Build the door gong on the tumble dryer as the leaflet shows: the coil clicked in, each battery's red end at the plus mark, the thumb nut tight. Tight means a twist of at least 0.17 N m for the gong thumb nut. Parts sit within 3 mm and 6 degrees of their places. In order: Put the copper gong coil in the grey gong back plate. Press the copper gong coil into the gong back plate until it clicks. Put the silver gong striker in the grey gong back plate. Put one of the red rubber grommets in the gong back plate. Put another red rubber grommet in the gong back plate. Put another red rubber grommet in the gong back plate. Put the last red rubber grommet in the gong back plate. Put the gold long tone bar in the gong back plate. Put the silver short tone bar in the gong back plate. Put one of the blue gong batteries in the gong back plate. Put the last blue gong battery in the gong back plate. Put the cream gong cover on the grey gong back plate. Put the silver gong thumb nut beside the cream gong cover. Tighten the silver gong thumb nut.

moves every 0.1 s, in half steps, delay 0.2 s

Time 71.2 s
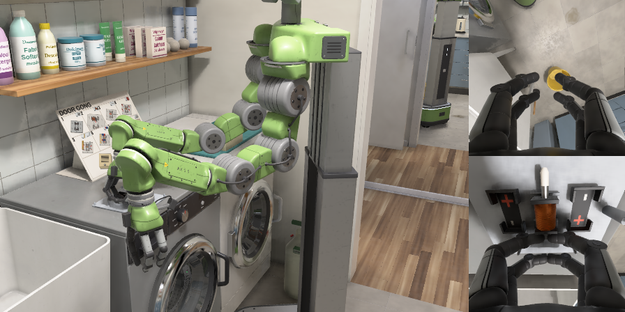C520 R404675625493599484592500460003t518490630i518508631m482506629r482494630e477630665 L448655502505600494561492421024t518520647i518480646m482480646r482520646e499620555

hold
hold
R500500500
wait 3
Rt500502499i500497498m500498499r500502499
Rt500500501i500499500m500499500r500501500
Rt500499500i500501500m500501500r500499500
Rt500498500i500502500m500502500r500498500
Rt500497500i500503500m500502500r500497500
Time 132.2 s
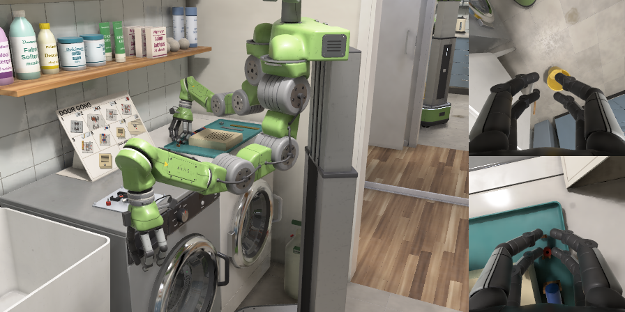C520 R434670788480594473420500560010t518487646i518513646m482515648r482486648e490617741 L448655503505600494561492421024t518520647i518480647m482480646r482520646e498620555

R496490421498458500500r500503498
R494498403498452500500m500497498
R493498395498446500500
R494498391498444498500m500496498
R494498391498442498500
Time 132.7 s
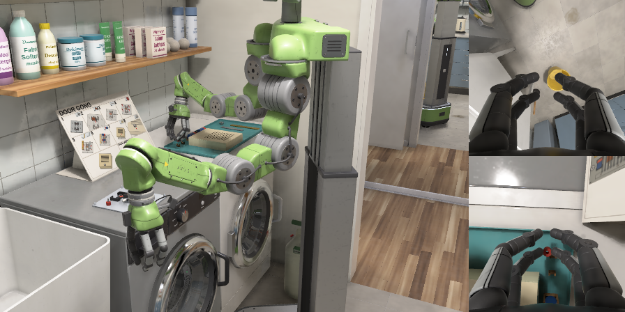C520 R433664772488594468406499534010t518487646i518513646m482514647r482486647e490617733 L448655503505600494561492421024t518520647i518480647m482480646r482520646e498620555

R494498389498442500500
R494500389498444500500
R494500389498444498500m500496499r500504499
R494500391498442498500
R494500391498442498500
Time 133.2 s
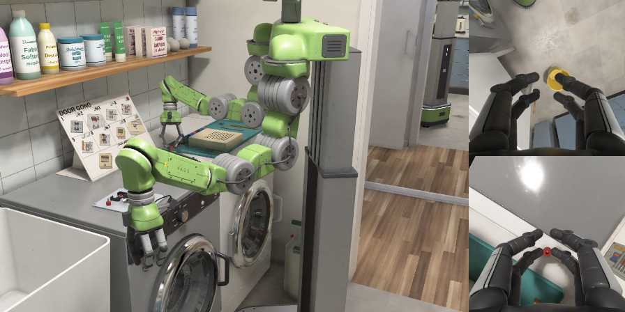C520 R432664743505594467401499484010t518487646i518513646m482514647r482486647e489614716 L448655503505600494561492421024t518520647i518480647m482480646r482520646e498620555

R494500391498444500500m500495498
R494498391498444500500
R496498391498444500500
R494498391498444500500m500495499
R494500391498446498500r500505498
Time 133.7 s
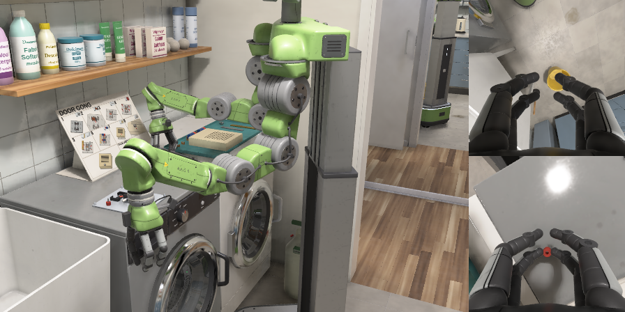C520 R430664714522594474423500436010t518487646i518513646m482513646r482486647e488610702 L448655503505600494561492421024t518520647i518480647m482480646r482520646e498620555

R494498391498446498500
R495498393498446500500
R495498393498446502500
R497498395498446502500r500505498e481498448
R497498401498450500500m500495498e479498449
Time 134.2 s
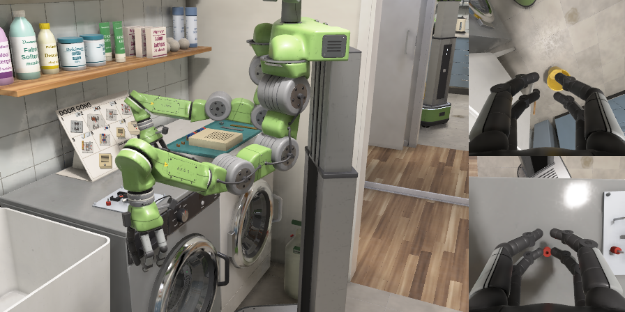C520 R428664684533594488464501407010t518487646i518513646m482514647r482486647e485606689 L448655503505600494561492421024t518520647i518480647m482480646r482520646e498620555

R498498409498454500500
R496498423498460500500
R499498436500466502500
R500498446500472502500r500506498
R501500456498478502500e489506473
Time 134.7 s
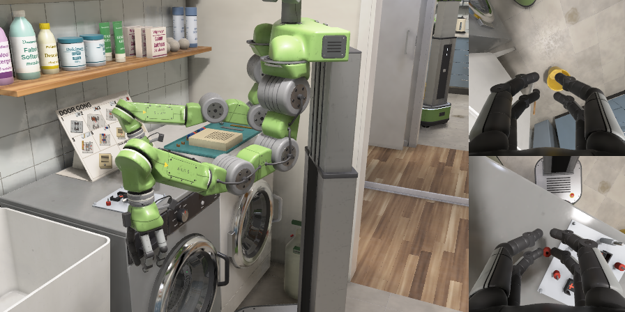C520 R427664659535594504509500400010t518487646i518513646m482513647r482486647e480605675 L448655502505600494561492421024t518520647i518480647m482480646r482520646e498620555

R501502470498484500500
R500506484498490500500m500494498
R501504494
hold
hold
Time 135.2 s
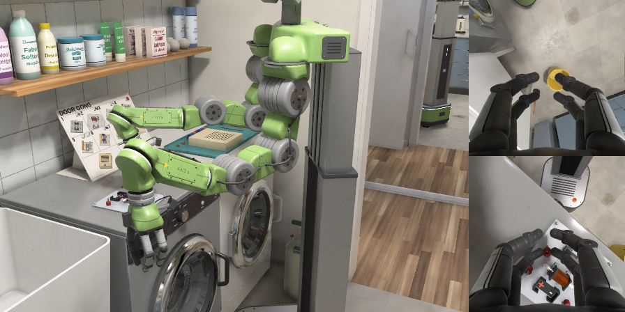C520 R426664648533594510528500404010t518487646i518513646m482513647r482486647e478605669 L448655502505600494561492421024t518520647i518480647m482480646r482520646e498620555

hold
R502498502
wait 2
Rr500507497
Rr500507497
R501500506m500494497r500507498
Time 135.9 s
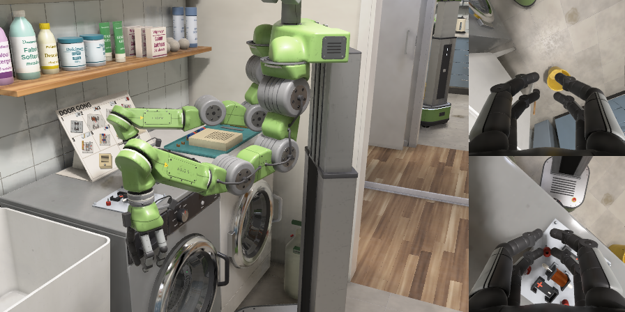C520 R426665648533594509528500404010t518487646i518513646m482513647r482486647e478605669 L448655502505600494561492421024t518520647i518480647m482480646r482520646e498620555

hold
hold
R504498502
hold
hold
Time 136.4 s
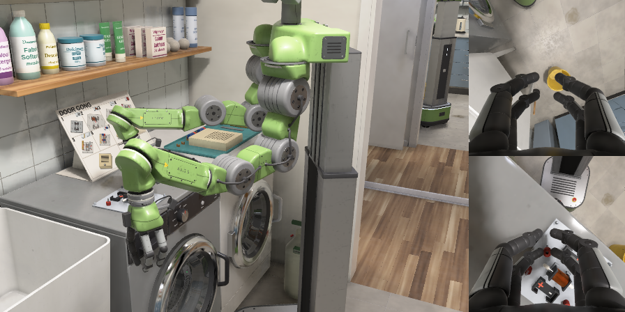C520 R426665649533594509528500404010t518487646i518513646m482513646r482487647e478605669 L448655502505600494561492421024t518520647i518480647m482480646r482520646e498620555

hold
R504500502m500493498
R508504503
R508508503
R504512502m500493498
R502518502
R502522502r500507497
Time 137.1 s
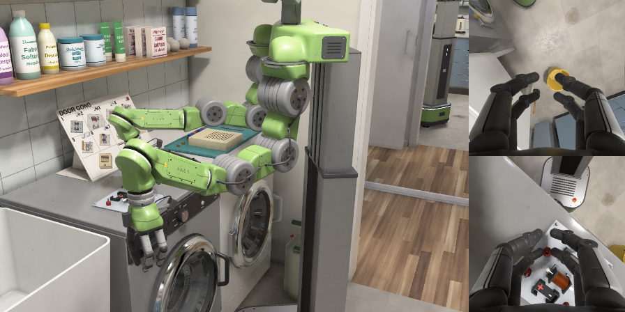C520 R427666649533594509528500404010t518487646i518513646m482513646r482487647e479606669 L448655502505600494561492421024t518520647i518480647m482480646r482520646e498620555

R504524502m500493498
R504520502
R502512502
hold
hold
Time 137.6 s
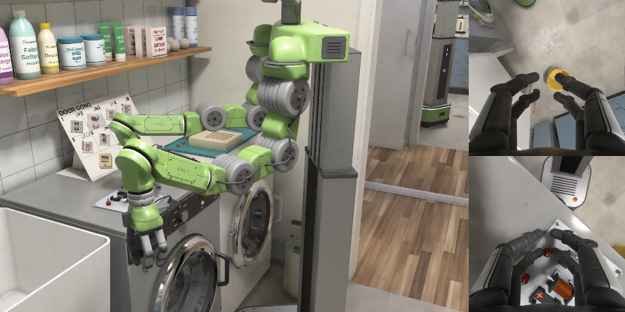C520 R427671649533594510528500404010t518487646i518513646m482513647r482487647e479611669 L448655502505600494561492421024t518520647i518480647m482480646r482520646e498620555

hold
Rt500499501i500501501m500494498r500506498
Rt500495500i500506500m500499498r500501498
Rm500500498r500500498
Rm500500498r500499498
Ri500502500m500501499r500499499
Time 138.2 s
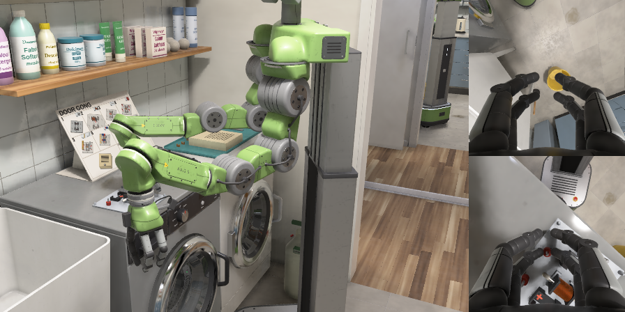C520 R427672649533594509528500404013t518485647i518514647m482514647r482486646e479611669 L448655502505600494561492421024t518520647i518480646m482480646r482520646e498620555

Rm500501500r500499500
Rm500502500r500498500
Rm500503501r500497501
hold
Rm500502501r500498501
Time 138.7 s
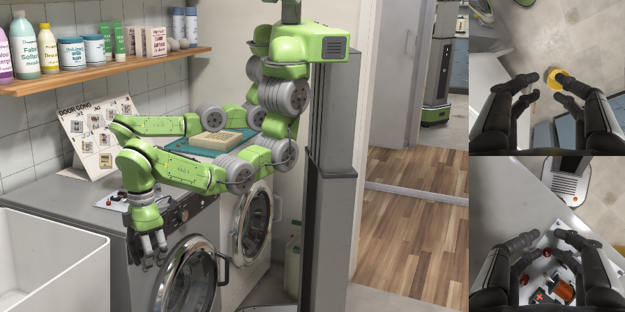C520 R427672649533594509528500404021t518482646i518518646m482516645r482484645e479611669 L448655502505600494561492421024t518520647i518480647m482480646r482520646e498620555

Rr500499501
R504488502
R504470502
R502460502
R502458502
R502468502
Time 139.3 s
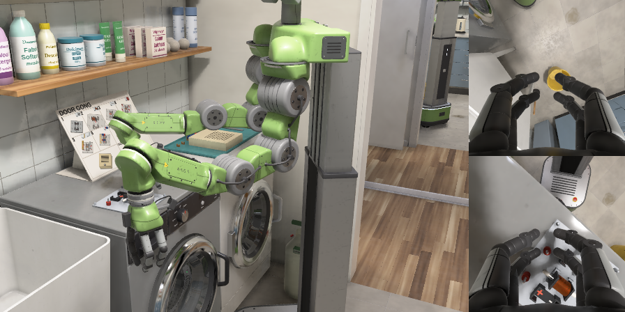C520 R427669649533594509528500404021t518482646i518518646m482518646r482481646e479609669 L448655502505600494561492421024t518520647i518480647m482480646r482520646e498620555

hold
hold
hold
hold
R502490502
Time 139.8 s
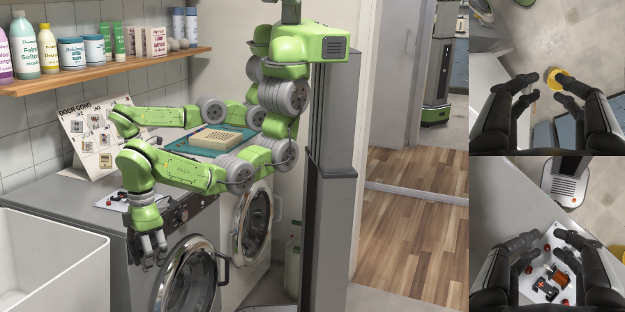C520 R427663649533594509528500404021t518482646i518518646m482518646r482481646e479604669 L448655502505600494561492421024t518520647i518480647m482480646r482520646e498620555

R502482502
R502480502
R502484502
hold
hold
R504498502
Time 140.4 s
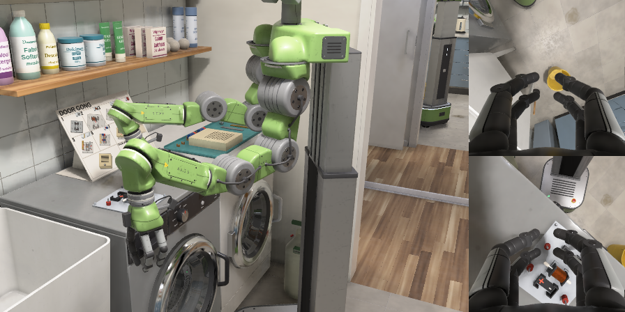C520 R427660649533594509528500404021t518482646i518518646m482518646r482481647e479602669 L448655502505600494561492421024t518520647i518480647m482480646r482520646e498620555

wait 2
Rt500499500m500501500
Rt500492503i500508503m500508503r500492503
Rt500475505i500526505m500526505r500474505
Rt500457503i500544503m500544503r500456503
Rt500457498i500546497m500547497r500454497
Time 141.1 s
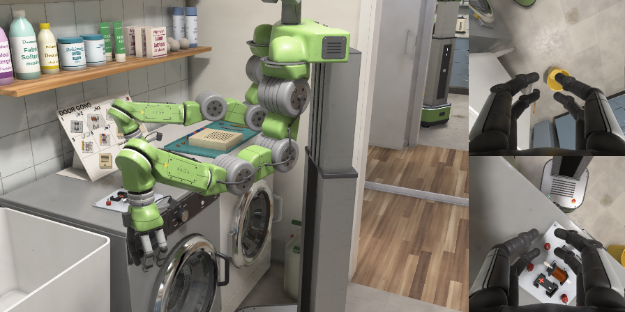C520 R427660649533594509528500404029t518477648i518522648m482522648r482478648e479601669 L448655502505600494561492421024t518520647i518480647m482480646r482520646e498620555

Rt500468495i500533495m500533495r500467495
hold
hold
hold
hold
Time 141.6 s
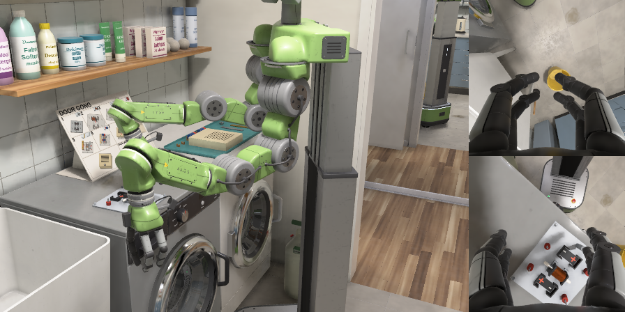C520 R427660649533594509528500404126t518428647i518572647m482572647r482428648e479601669 L448655502505600494561492421024t518520647i518480647m482480646r482520646e498620555

R498498518t500506500i500498500m500498500r500503500
R494496538500502502500t500513500i500492500m500492500r500508500
R487496563500506504500t500512500i500489500m500489500r500511500
R483494587500508504500t500509499i500490499m500489499r500510499
R479492602500510504500t500506499i500490499m500490499r500510499
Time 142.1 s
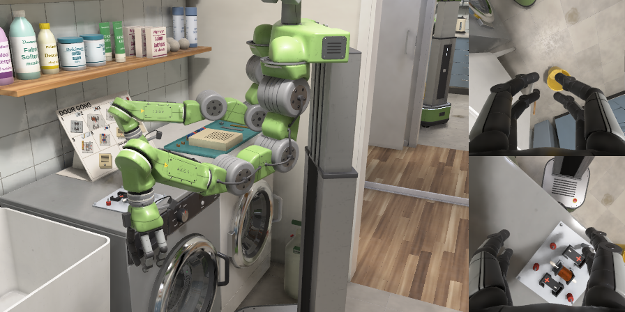C520 R426659654532594509527500404117t518435647i518568647m482568647r482432647e479601671 L448655502505600494561492421024t518520647i518480646m482480646r482520646e498620555

R478492608500512504500t500505500i500489500m500489500r500510500
R482492609499510506500t500505500i500488500m500488500r500511500
R486494611499510506500t500505500i500488500m500488500r500512500
R496494612501512506500t500506500i500488497m500488496r500511498
R504494611501512506500t500507500i500488491m500488490r500511492
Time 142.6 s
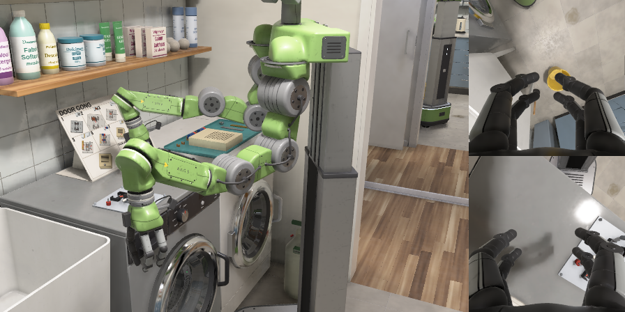C520 R420658678530595505518499402093t518444646i518553647m482553647r482446647e479601682 L448655503505600494561492421024t518520647i518480647m482480646r482520646e498620555

R512496610501512506500t500508500i500487486m500487485r500512487
R520496611502512504500t500509497i500489487m500489488r500512486
R528498610502512504500t500509493i500490492m500489493r500511491
R535498606501512506500t500509490i500490497m500490498r500511496
R541500603501512506500t500512487i500494499m500494499r500509499
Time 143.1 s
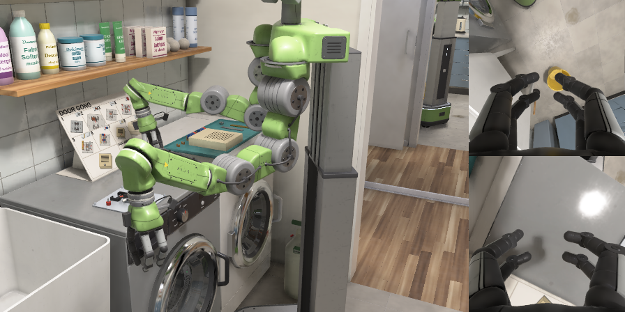C520 R422657711525597501506500400058t518457645i518531632m482531632r482468633e482602694 L448655503505600494561492421024t518520647i518480647m482480646r482520646e498620555

R545498601501512506500t500511491i500494500m500495500
R554500596501514506500t500509495
R560500593502514504500t500506499i500498500
R567504590502512504500t500505500
R573504584502512504500t500505499i500499499m500499499r500501499
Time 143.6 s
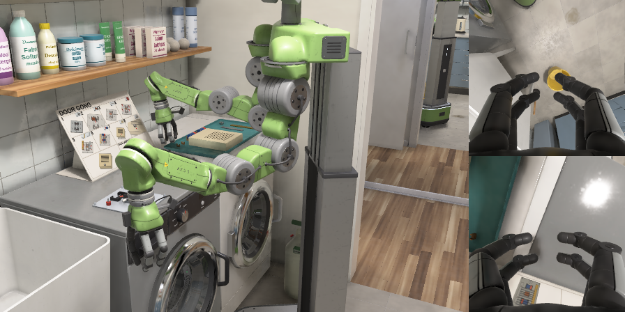C520 R432657735519598499495500400035t518472631i518523631m482523631r482478631e490604704 L448655503505600494561492421024t518520647i518480647m482480646r482520646e498620555

R580504577502512504500t500503500i500500499m500500499r500500499
R583504571502510504500t500501500r500499500
R584506563502510504500m500501500r500499500
R582504557502510502500i500500501
R573504548502508502500
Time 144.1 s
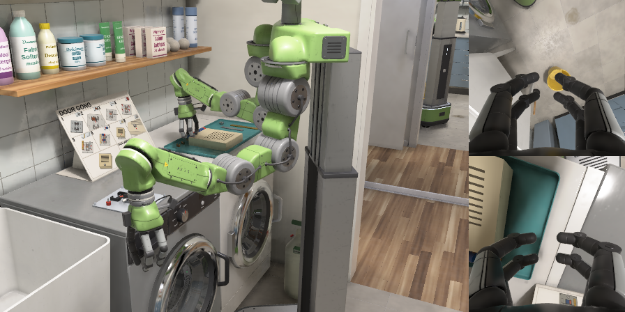C520 R452658757514599497484500401028t518478631i518522630m482521630r482478630e501609709 L448655503505600494561492421024t518520647i518480647m482480646r482520646e498620555

R564504541502506502500
R553504534502506502500
R543504529502506500500
R532502522
R523500514500502500500
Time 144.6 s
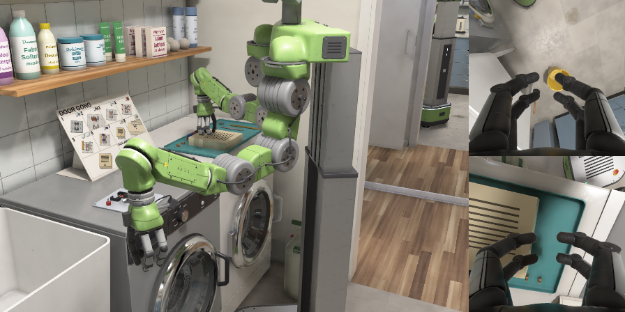C520 R471659770510599497476500403028t518478631i518522631m482522630r482478630e509613711 L448655503505600494561492421024t518520647i518480647m482480646r482520646e498620555

R513500507
hold
hold
hold
hold
hold
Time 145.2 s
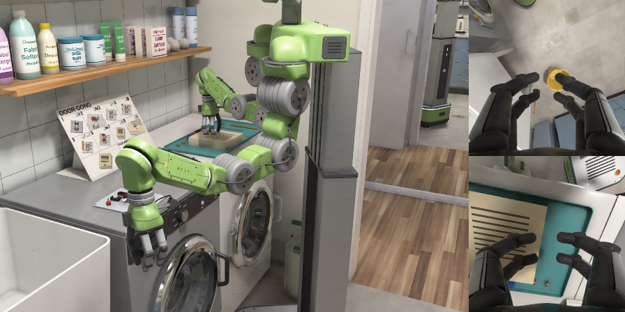C520 R475660773510599497475500403028t518478631i518522631m482522630r482478630e510613712 L448655503505600494561492421024t518520647i518480647m482480646r482520646e498620555

R500500498
hold
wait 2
B498497500
B492488501
B484476503
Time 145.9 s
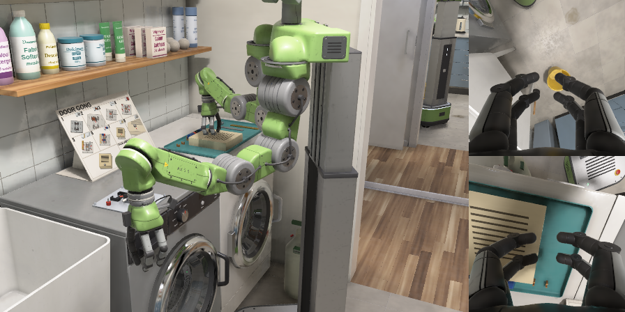C520 R475660773510599497475500403028t518478631i518522631m482522630r482478630e510613712 L448655503505600494561492421024t518520647i518480647m482480646r482520646e498620555

R507502509 B476465504
B470456505
B467451505
B467450505
B470455505
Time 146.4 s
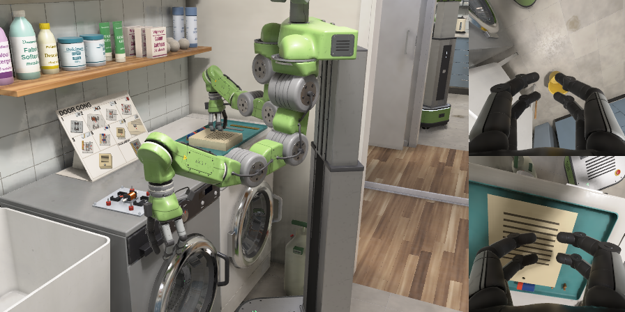C520 R483660789510599498476500403028t518478631i518522631m482522630r482478630e518613726 L460655519505600494562492422024t518520647i518480647m482480646r482520646e508620569

B474462505
B481472503
B489484502
hold
hold
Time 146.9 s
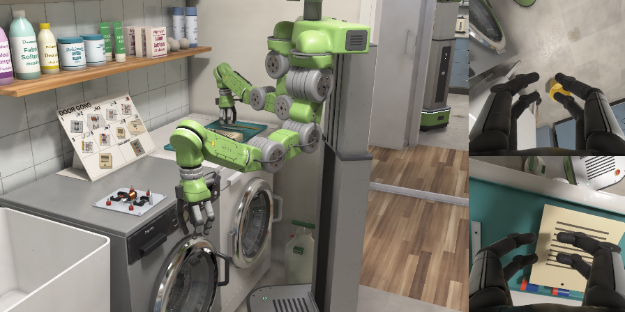C520 R493660810510599497477500403028t518478631i518522631m482522630r482478630e530613749 L474654540505600494564492423024t518520647i518480647m482480646r482520646e522620591

hold
hold
hold
hold
hold
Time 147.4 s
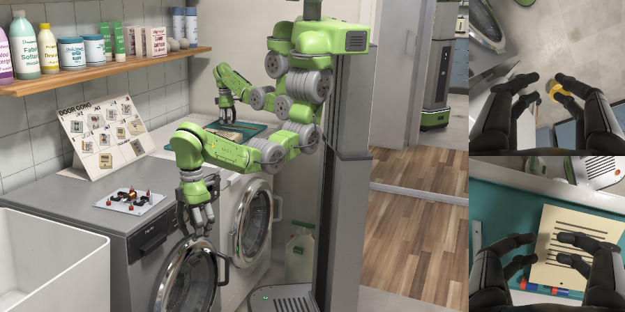C520 R492659809511599498478500403028t518478631i518522631m482522630r482478630e530613750 L474655539505600494564492423024t518520647i518480647m482480646r482520646e523620593

hold
hold
hold
R507502513500502500500
R515506532500504502500e496516520 Le500498500
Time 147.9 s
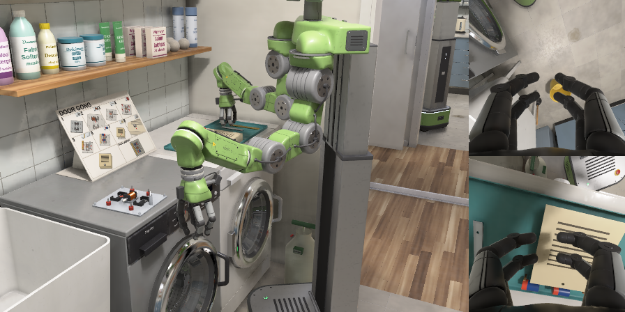C520 R493660810510599498478500403028t518478631i518522631m482522630r482478630e530613750 L474655539505600494564492423024t518520647i518480646m482480646r482520646e523620593

R522510553502506504500
R529516571502508504500
R531518586502512504500
R534520594503512506500e499500562
R538520599503512506500
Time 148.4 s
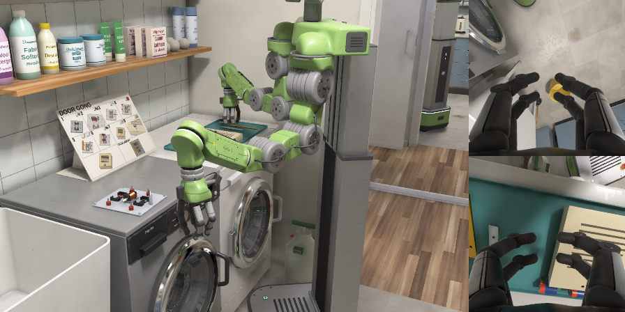C520 R498662822508600497472499404028t518478631i518522631m482522630r482478630e530616757 L475655539505600494564492423024t518520647i518480646m482480646r482520646e523620593

R538520597503512506500
R535518590505512507500
R531516582506512505500
R529514569506510505500
R524512561506508505500
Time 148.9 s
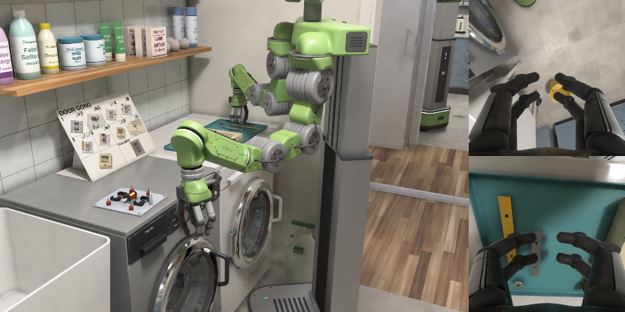C520 R506668845504600497463499407028t518478631i518522631m482522630r482478630e530615775 L474655539505600494564492423024t518520647i518480646m482480646r482520646e523620593

R519508550506506505500
R516506538504504502500
R513504528504504502500
R508502517
R505500509502502500500
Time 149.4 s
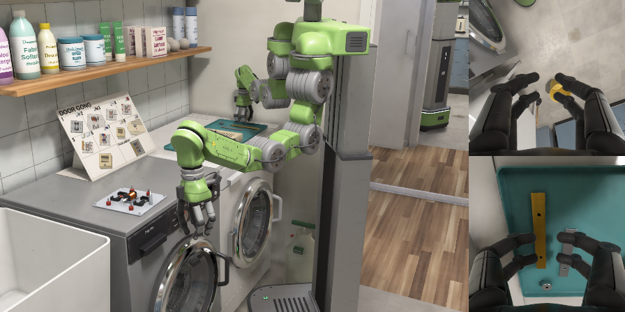C520 R511671861501600499456499410028t518478631i518522631m482522630r482478630e531612787 L474654540505600494564492423024t518520647i518480647m482480646r482520646e523620593

hold
hold
hold
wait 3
R502518500e500496502
R502536502
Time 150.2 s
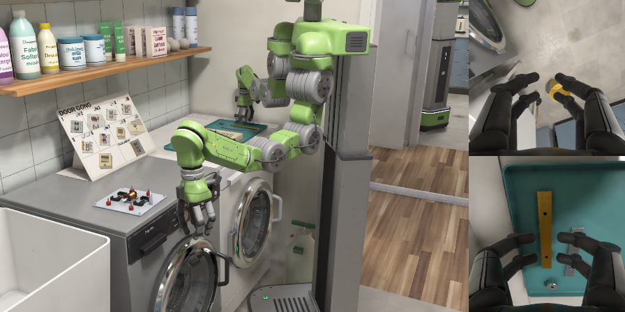C520 R512671863500600500455500411028t518478631i518522631m482522630r482478630e532612789 L474654540505600494564492423024t518520647i518480647m482480646r482520646e523620593

R502538502
R502530500
R502516500
hold
hold
